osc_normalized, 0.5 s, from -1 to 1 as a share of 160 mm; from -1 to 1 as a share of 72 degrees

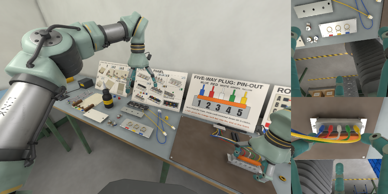R 349 -402 69, -2 -3 -100, -77 -64 4, 82, tips 0 -51 147, 44 26 147, -39 23 146. L 577 81 295, 0 0 -100, 0 -100 0, 142, tips 0 82 147, 71 -41 147, -71 -41 147. Base. Camera 114 6 517, 84 8 -54, 9 -100 0

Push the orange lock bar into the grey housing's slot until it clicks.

[0.006, 0.005, -0.049, -0.009, 0.008, -0.002, 0.05, 0.000, 0.010, 0.001, -0.014, -0.005, 0.000, 0.003, 0.001, 0.001, 0.002, 0.001, -0.001, 0.000, 0.000, 0.000, -1.00, 0.000, 0.000, 0.000, 0.000, 0.000, 0.000, 0.000, 0.000, 0.000, 0.000, 0.000, 0.000]
